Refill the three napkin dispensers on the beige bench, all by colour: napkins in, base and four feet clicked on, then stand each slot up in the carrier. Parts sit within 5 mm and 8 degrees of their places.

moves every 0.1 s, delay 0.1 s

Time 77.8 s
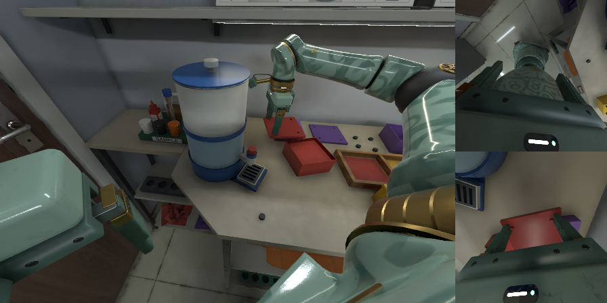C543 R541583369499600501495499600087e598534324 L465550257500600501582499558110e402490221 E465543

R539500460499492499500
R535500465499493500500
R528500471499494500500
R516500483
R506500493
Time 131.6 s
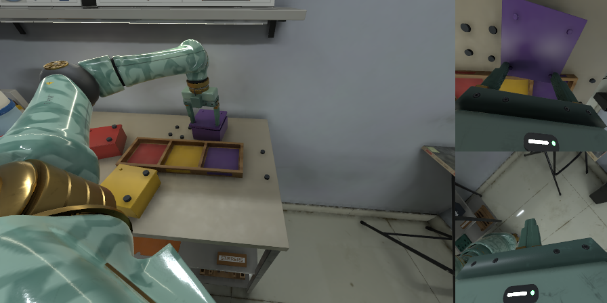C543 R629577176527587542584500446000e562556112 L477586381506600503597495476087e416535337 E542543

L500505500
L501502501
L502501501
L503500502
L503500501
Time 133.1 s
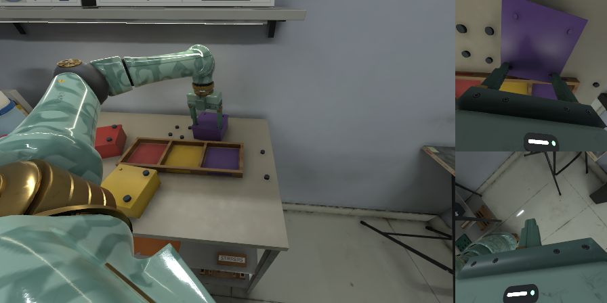C543 R629577176527587542584500446000e562556112 L479589382500600500597500476092e421535339 E542543

hold
hold
hold
L500494500
L500489503
L503490518
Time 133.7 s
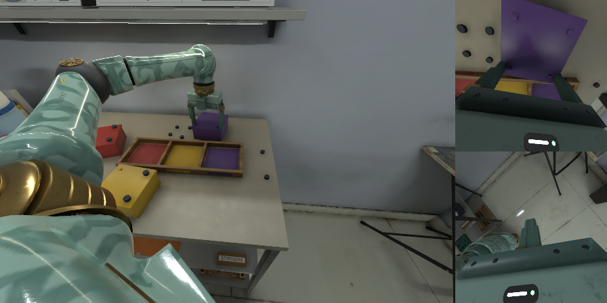C543 R629577176527587542584500446000e562556112 L479588382499600499597501476100e422534339 E542543

L505497531501500499460
L504506525501500499460
L501511511501500500460
L499509501501500500476
L500505499
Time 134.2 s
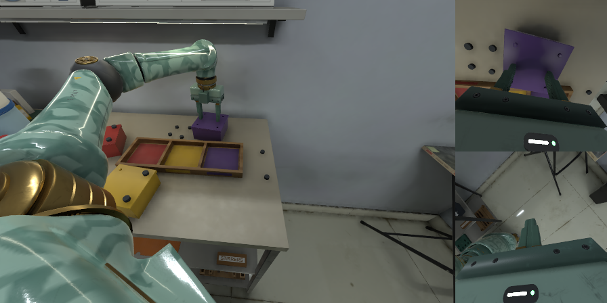C543 R629577176527587542584500446000e561556112 L480588391500600499597500476058e428534341 E542543

L500504500
L500505500
L500507500
L499508500
L499509500
L499511500
L499512500
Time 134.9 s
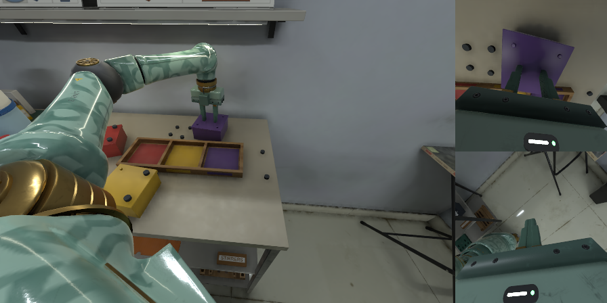C543 R629577177527587542584500446000e562556113 L481589391501600501597500476036e428535342 E542543

L499513500
hold
hold
L499515500
L499516500
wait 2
L499498500e501494500
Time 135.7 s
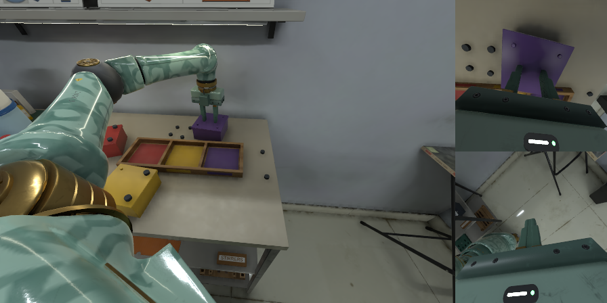C543 R629578177527586542584500446000e562556113 L481589392501600501597500476036e428535342 E542543

L496484501499500501526
L482481505500501500500
L465489507500502500500
L455498511500503500500
L454500512500503500500
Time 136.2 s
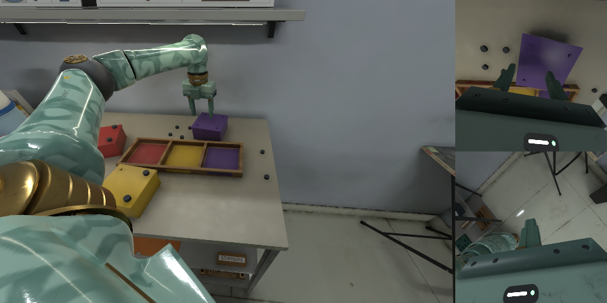C543 R629577176527587542584500446000e562556112 L471584393500600500597500474062e424533340 E542543

L455502512500503500500
L456505511500503500500
L458513510500503501500
L462520509500503501500
L472526507
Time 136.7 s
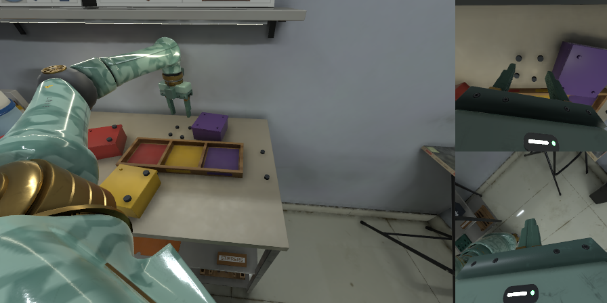C543 R629577176527587542584500446000e562556112 L448588399500600500595500469062e415537336 E542543

L482526504500502500500
L492517502
hold
L500500500
hold
L500502500501500500466
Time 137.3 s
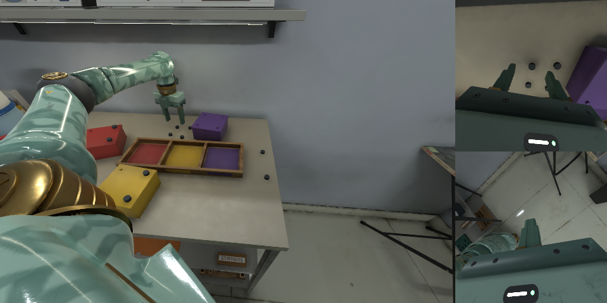C543 R629577176527587542584500446000e562556112 L442597400500600500594500467062e412540335 E542543

L501510499
L501518499
L501519499
L500515500
L500509499
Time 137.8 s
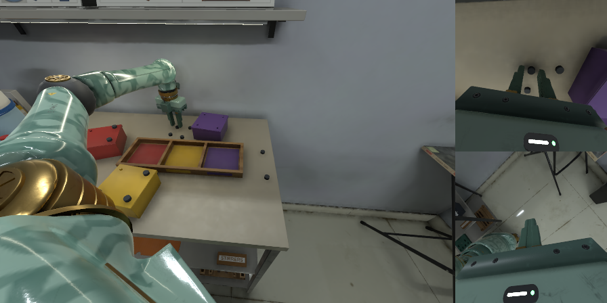C543 R629577176527587542584500446000e562556112 L442603400500600500594500467028e412541335 E542543

L500505499
hold
hold
L500501499
L500499498499500500479
L500498498
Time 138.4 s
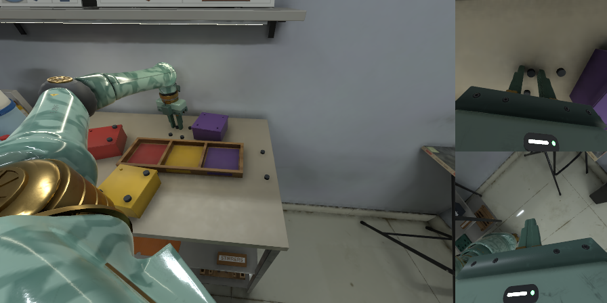C543 R629577176527587542584500446000e562556112 L442604400500600501594500467028e412542335 E542543

hold
hold
hold
hold
L500492500
L501484500
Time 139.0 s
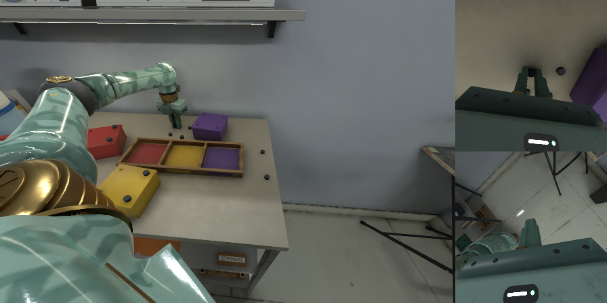C543 R629577176527587542584500446000e562556112 L442604400500600500594500467015e412542335 E542543

L508470501
L517461503
L530462504e519485509
L540472505500500501500e528484513
L547484507
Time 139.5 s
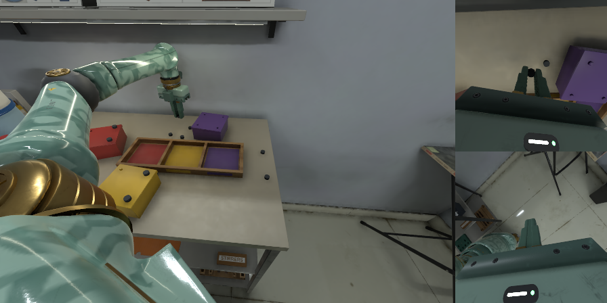C543 R629577176527587542584500446000e562556112 L449590401501600500594499467015e416538337 E542543

L549494507
L546499506
L538500505
L522500503
L508500501
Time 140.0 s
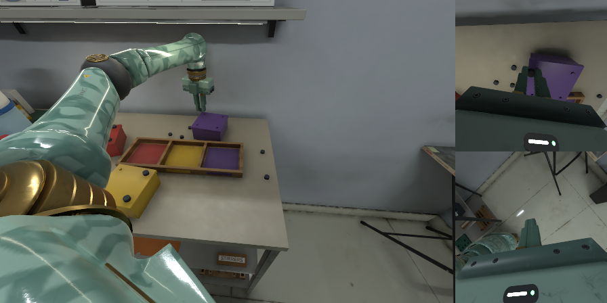C543 R629577176527587542584500446000e561556112 L472585404500600500594500467015e434533343 E542543

hold
hold
L498504496
L497507493500501500500
L497507494500507500500
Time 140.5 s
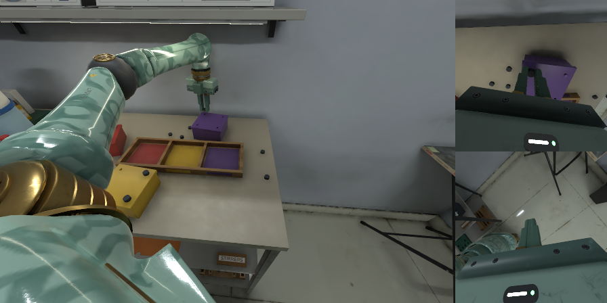C543 R629577176527587542584500446000e561556112 L474586404500600500594500467015e435533343 E542543

L499504498500513500500
L500503500500516500500
L500503500500517500500
L499504500500517500500
L499506500500516500500
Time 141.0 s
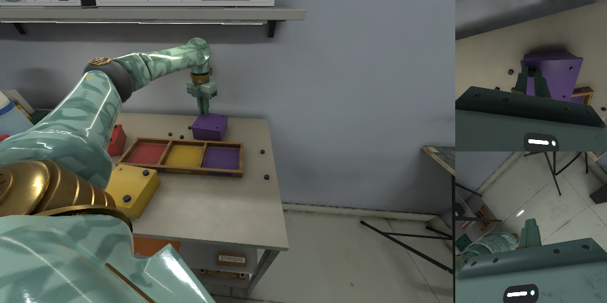C543 R629577176527587542584500446000e561556112 L473588403500600500585500447015e433535343 E542543

L500507499499510500500
L500508499
L500507500
L500509500
L500510500
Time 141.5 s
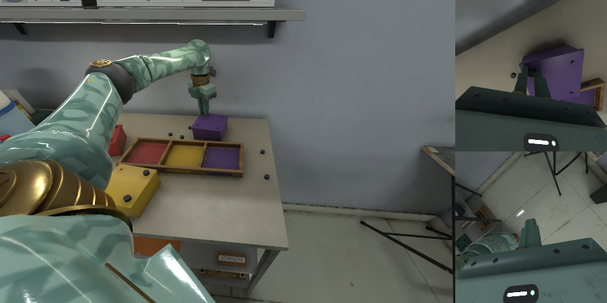C543 R629577176527587542584500446000e562556113 L473589403500600500576500435015e433536344 E542543

L500512500
hold
hold
L500511500
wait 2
L500507500
L500503500
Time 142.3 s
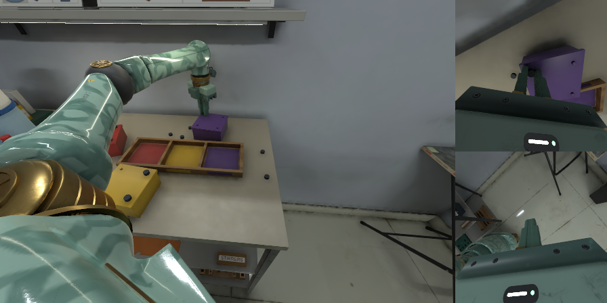C543 R629577176527587542584500446000e562556113 L473589403500600501576500435015e433536344 E542543

L500502500
L500502500500500500519
hold
hold
hold
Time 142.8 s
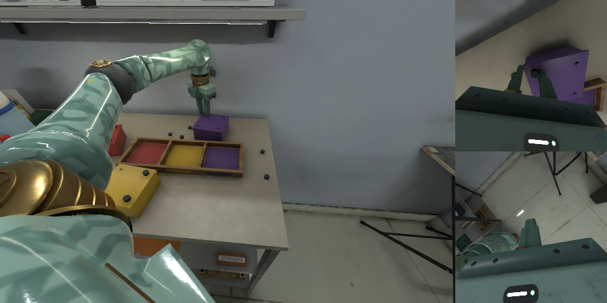C543 R629577176527587542584500446000e562556112 L473589403500600500576500435034e433536343 E542543

L500500500
L500490500
L502480497500500500528
L514482482
L526493466e490493496
L532499458500499500500e492493497
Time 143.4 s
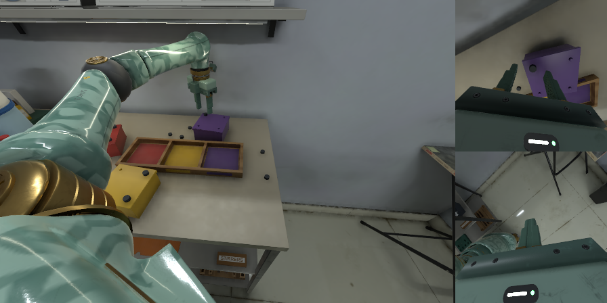C543 R629577176527587542584500446000e562556112 L476584400501600500576500435062e432534343 E542543

L532500456
L533501456
L533501456
L534500456
L533500456
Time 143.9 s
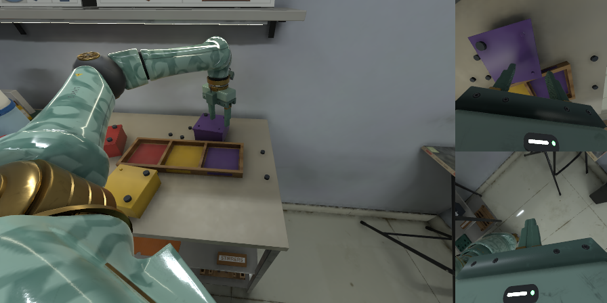C543 R629577176527587542584500446000e562556112 L493584379500600501577500436062e431532342 E542543

L533501456
L533502456
L533503456499499500500
L533504456
L533506457e530491502
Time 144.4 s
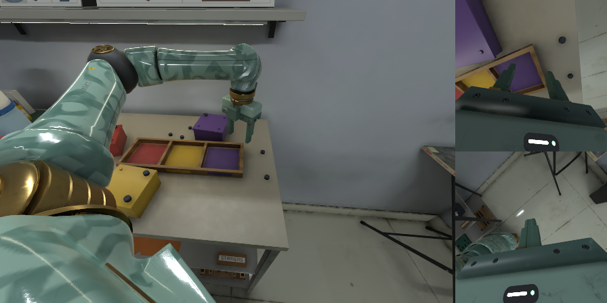C543 R629577176527587542584500446000e562556112 L510585357500600501577500436062e440529344 E542543

L532509458
L532513459
L530517460
L524521468
L516522478
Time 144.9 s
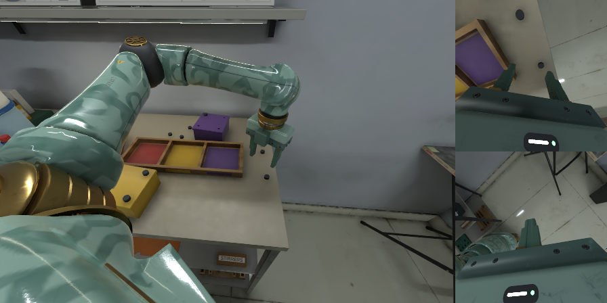C543 R629577176527587542584500446000e561556112 L527590335500600500577501436062e457526344 E542543

L508516489
hold
hold
hold
hold
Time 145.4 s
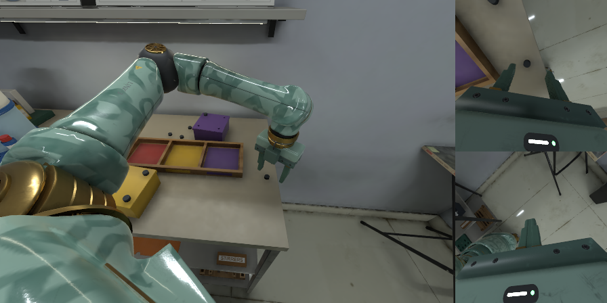C543 R629577176527587542584500446000e562556112 L532596329500600500577500436062e463529344 E542543

hold
L497509505500500500466
L495518509
L496519507
L498513503
L499508500
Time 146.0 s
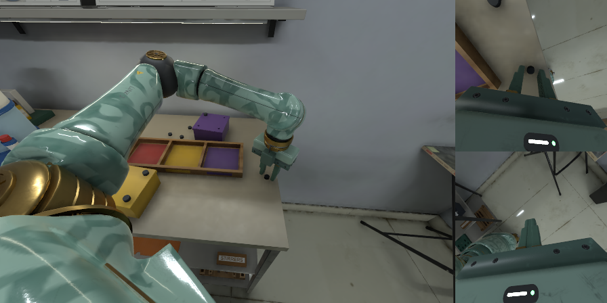C543 R629577176527587542584500446000e562556112 L531602332500600500577500436028e461532345 E542543

L500506500
hold
hold
hold
L500500499
L499498499500500500479
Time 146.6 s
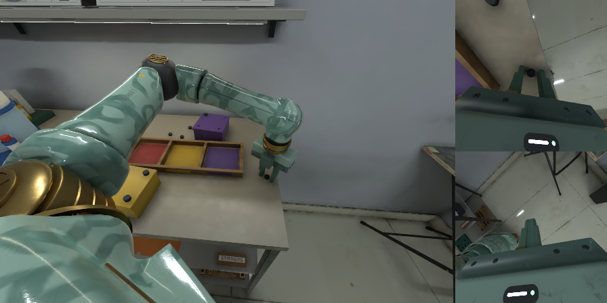C543 R629577176527587542584500446000e562556112 L531604332500600500577500436028e462534345 E542543

L499497499
hold
hold
hold
hold
L500493499
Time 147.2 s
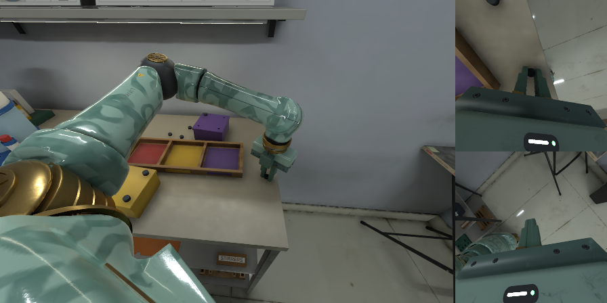C543 R629577176527587542584500446000e561556112 L530603332500600500577500436015e461533345 E542543

L499484501
L493473508
L485467517
L478469525
L473476531
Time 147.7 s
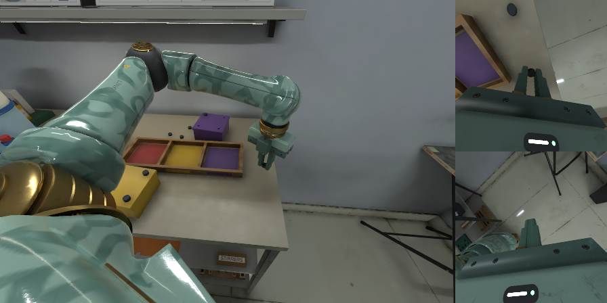C543 R629577176527587542584500446000e561556112 L526592336501600500577499436015e457528345 E542543

L469483535
L468488536
L467493536
L468497537
L468499538
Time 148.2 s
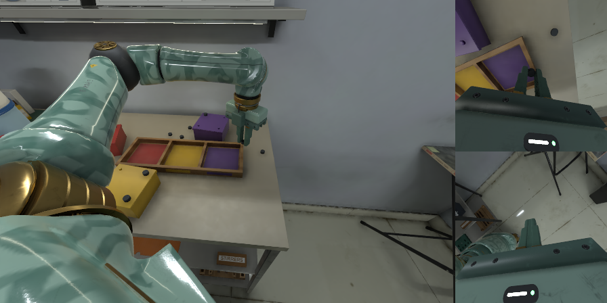C543 R629577176527587542584500446000e561556112 L510585354501600500577499436015e440528344 E542543

L467500538
L467500537
L468500536
L472499532
L477499526
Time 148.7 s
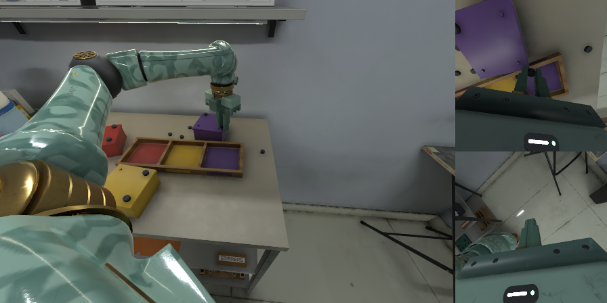C543 R629577176527587542584500446000e562556112 L493585373501600500577499436015e429532342 E542543

L487500515
L495500505
hold
hold
hold
hold
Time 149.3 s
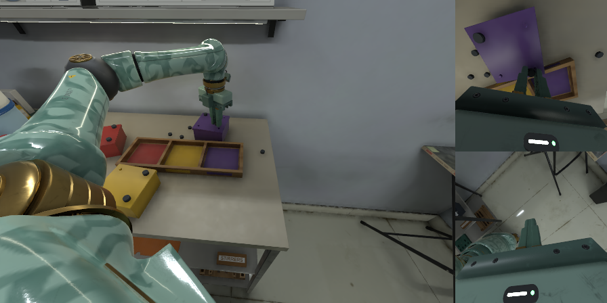C543 R629577176527587542584500446000e562556112 L488585378500600500577500436015e427533341 E542543

L504503497
L506507495500501500500
L505507496500506500500
L502504498500513500500
L500503499500516500500
L500503500500517500500
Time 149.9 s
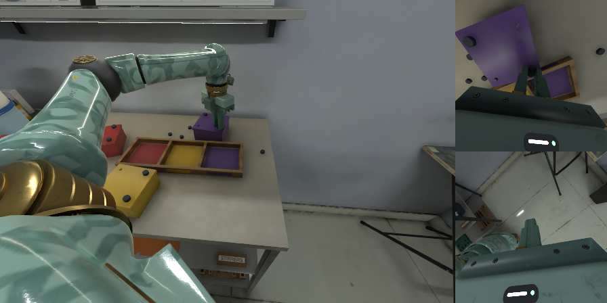C543 R629577176527587542584500446000e561556112 L490587377500600500571500430015e428534341 E542543

L500504500500517500500
L500506499500516500500
L500504499500510500500
L499506499
L499508500
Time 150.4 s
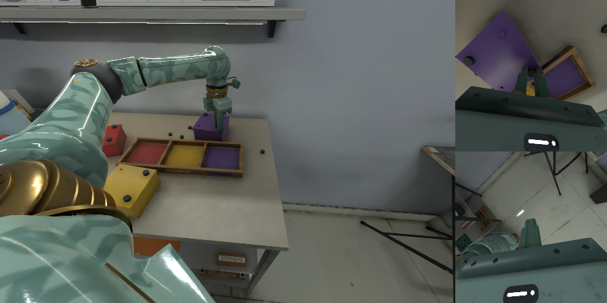C543 R629577176527587542584500446000e562556112 L490589377500600501550501413015e428535342 E542543

L499509500
L499511500
L500511499
hold
hold
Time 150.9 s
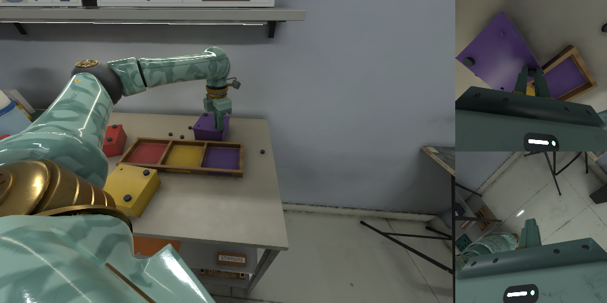C543 R629577176527587542584500446000e562556113 L490589378500600501550501413015e428536342 E542543

L499507499
L499504499
L500503499
L500503499499500500519
hold
hold
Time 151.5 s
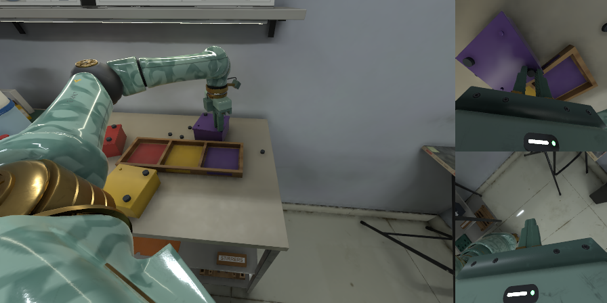C543 R629577176527587542584500446000e562556112 L490589377500600500549500413032e428536342 E542543

hold
L500500500
L499490500
L503480499500499500528e503490500
L518482492e514488503
L536493484e526490506
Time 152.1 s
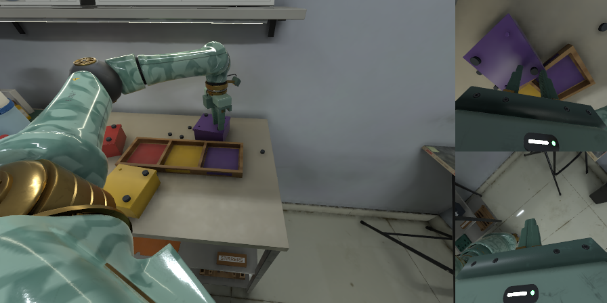C543 R629577176527587542584500446000e562556112 L490585377500600500550500413034e428534341 E542543

L545500481
L546501481
L545502481500499500500
L545505480
L544512481
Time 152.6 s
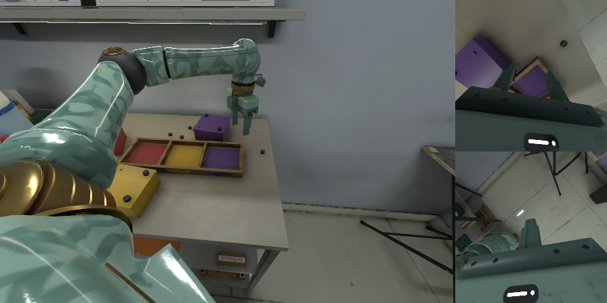C543 R629577176527587542584500446000e562556112 L512584368500600500550500414062e444530345 E542543

L540519483
L530526487
L519527492
L508518497
L502507499
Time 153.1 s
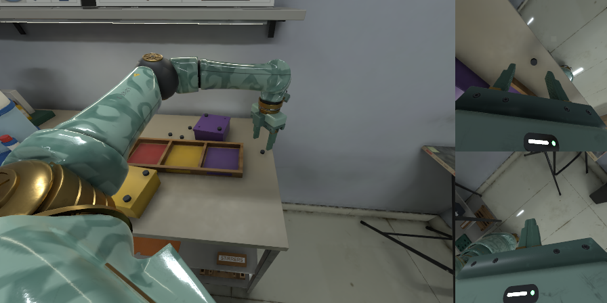C543 R629577176527587542584500446000e561556112 L530594361499600500551500414062e460534345 E542543

hold
hold
L500509499500499500466
L501517499
L501518499
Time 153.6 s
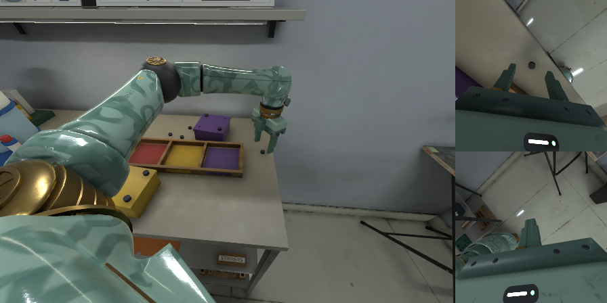C543 R629577176527587542584500446000e562556112 L531597361500600500551500414047e461536345 E542543

L500513500
L500509500
L500506500
hold
hold
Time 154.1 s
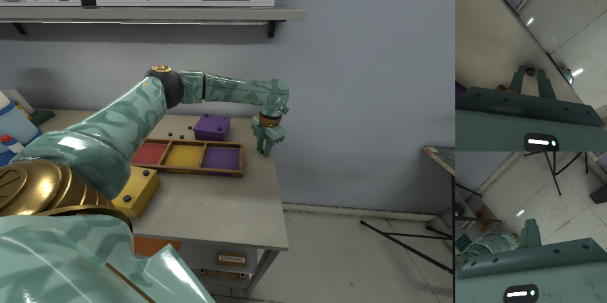C543 R629577176527587542584500446000e562556112 L531604361500600500551500414028e462539345 E542543

L499499500
L500498500500501500479
hold
L500498500
hold
hold
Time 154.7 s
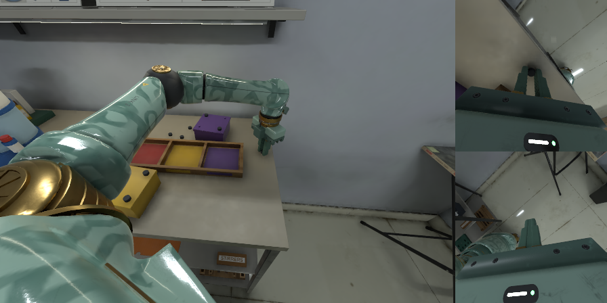C543 R629577176527587542584500446000e562556112 L531604361500600500551500414015e462539345 E542543

hold
L499493499
L498485501
L493472506
L487465514
L479467522500499500500
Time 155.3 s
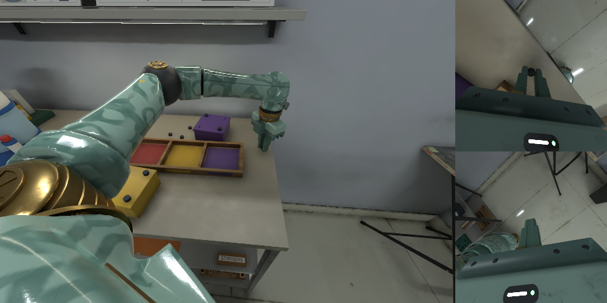C543 R629577176527587542584500446000e561556112 L530598362500600500551500414015e460536345 E542543

L473474528
L468482532
L467489533
L466495534e484499500
L466498535
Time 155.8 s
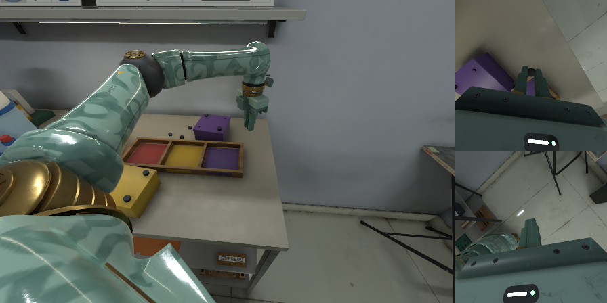C543 R629577176527587542584500446000e562556112 L516585376500600500551500414015e451532345 E542543

L466499535
L466499534
L470499531
L475499526501500500500
L485500515
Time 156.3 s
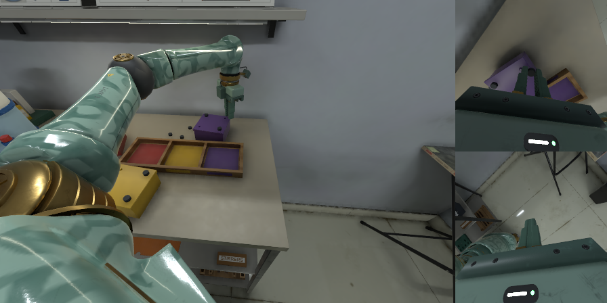C543 R629577176527587542584500446000e562556112 L499585393500600499551499414015e445534345 E542543

L494500505
hold
hold
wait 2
L501499500
hold
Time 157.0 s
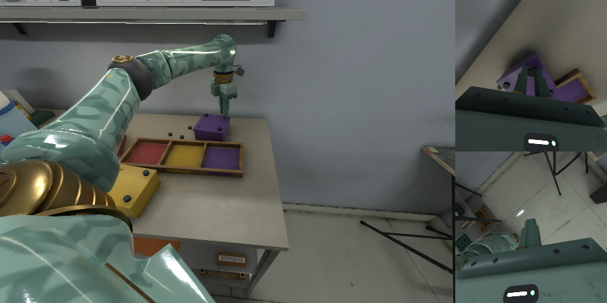C543 R629577176527587542584500446000e562556112 L495585397500600500551500414015e445534345 E542543

hold
hold
L500504495
L501508492500501500500
L500508494500507500500
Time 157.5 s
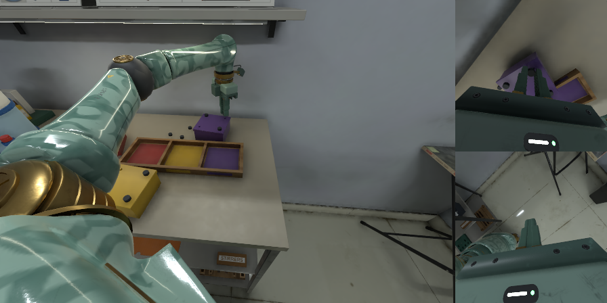C543 R629577176527587542584500446000e562556112 L495585396500600500551500414015e445534345 E542543

L500505498500513500500
L500503499500516500500
L500503499500517500500
L500504500499517500500
L499506500499516500500
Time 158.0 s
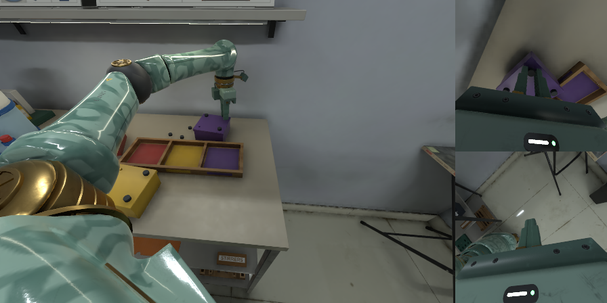C543 R629577176527587542584500446000e562556112 L495588395500600501532501405015e443536345 E542543

L499507500500511500500
L499506499
L499508500
L499509500
L499511500
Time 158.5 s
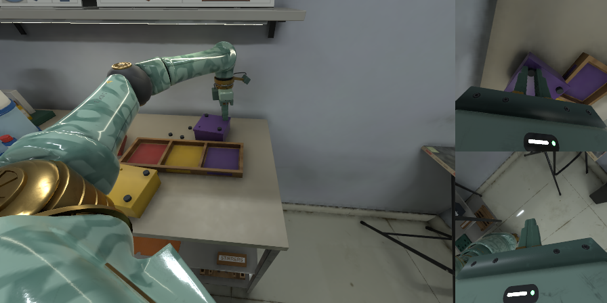C543 R629577176527587542584500446000e562556113 L495589395501600501516501401015e443538346 E542543

L499512500
hold
L499512499
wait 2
L499507499
L499503499
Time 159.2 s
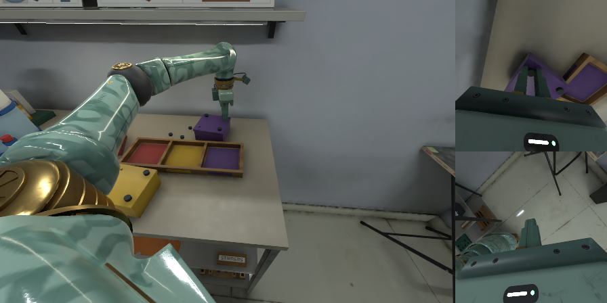C543 R629578177527587542584500446000e562556113 L495589396501600502516501401015e443538346 E542543

L499502499
L499502499499499501519
hold
L500502500500500500500
hold
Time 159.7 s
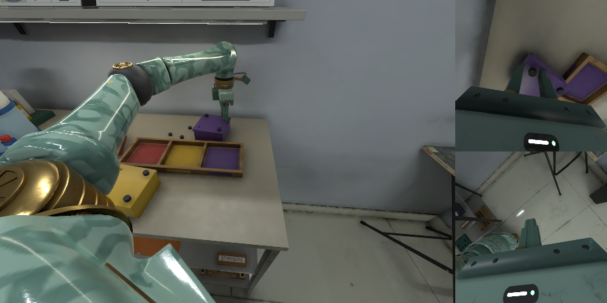C543 R629577176527587542584500446000e562556112 L495589395500600500517500401034e443538345 E542543

L499499500
L499490500
L496480500500500500528
L478482502500505500500
L456492504500509500500e467498494
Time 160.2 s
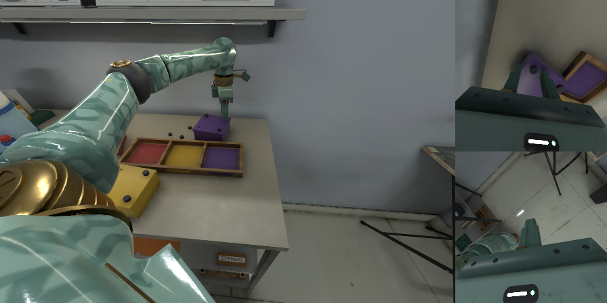C543 R629577176527587542584500446000e561556112 L495585395500600500516500401055e443536345 E542543

L443500506500512500500e460501492
L443503506500512500500
L446509505500512501500
L449517505499512501500
L460526504499511500500
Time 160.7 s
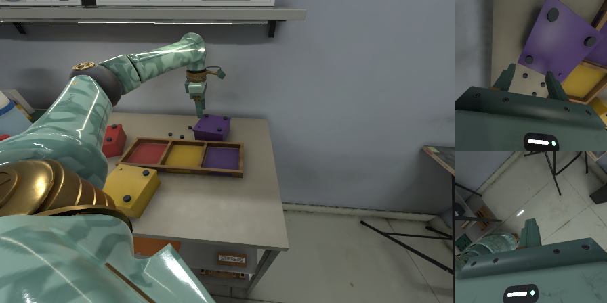C543 R629577176527587542584500446000e562556112 L469585397500600501497501400062e425537341 E542543

L473531503500509500500
L487522501
L496508500500502500500
hold
hold
